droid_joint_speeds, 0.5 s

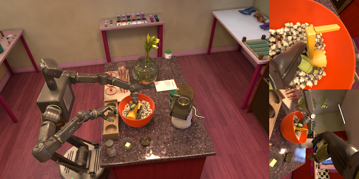R joints 143 78 -123 128 84 -36 -19, 472 -236 1198, 71 -7 -70, 34 91 25, 42, tips 15 19 124, 24 75 125, 6 76 125, -10 40 66, -21 39 59. L joints 79 7 -75 42 103 -72 38, 579 -55 987, -59 -54 -59, -79 24 57, 68, tips 16 -7 125, 21 -89 126, 4 -90 126, -13 -91 121, -28 -85 109. Torso joints 452. Base. Camera 671 -1177 2267, -3 75 -66, 100 -2 -7

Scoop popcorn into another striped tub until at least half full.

[0.00, 0.00, 0.00, 0.00, 0.00, 0.00, 0.00, 0.56, 0.000, 0.000, 0.000, 0.000, 0.000, 0.000, 0.000, 0.000, 0.000, 0.000, 0.000, 0.000, 0.000, 0.000, 0.000, 0.17, -0.15, -0.08, -0.42, -0.07, -0.45, -0.49, 0.45, 0.000, 0.000, 0.000, 0.000, 0.000, 0.000, 0.000, 0.000, 0.000, 0.000, 0.000, 0.000, 0.000, 0.000, 0.000, 0.000, 0.000, 0.000, 0.000]
